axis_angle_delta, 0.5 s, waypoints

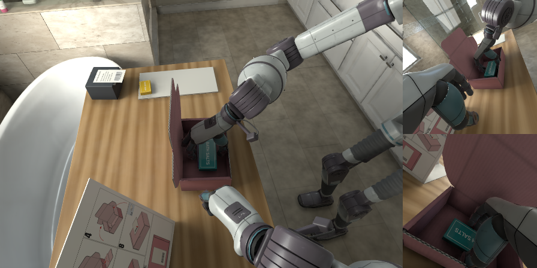R 736 -20 32, 0 1 -100, 99 -11 0, 70, tips 21 12 153, 30 102 155, 6 102 154. L 729 232 144, 7 -13 -99, -49 86 -14, 42, tips 21 -27 153, 30 -89 154, 6 -89 155. Base. Camera 798 406 723, -7 -59 -81, -99 14 -2

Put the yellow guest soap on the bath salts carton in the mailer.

right position: -0.9 -2.1 8.9; gripper: 5.2; thumb: 0.0 0.9 0.0; index: 0.0 -0.6 0.0; middle: 0.0 -0.4 0.0
left position: 0.0 0.0 0.0; thumb: 0.0 0.0 0.0; index: 0.0 0.0 0.0; middle: 0.0 0.0 0.0
base: 0.0 0.0 0.0
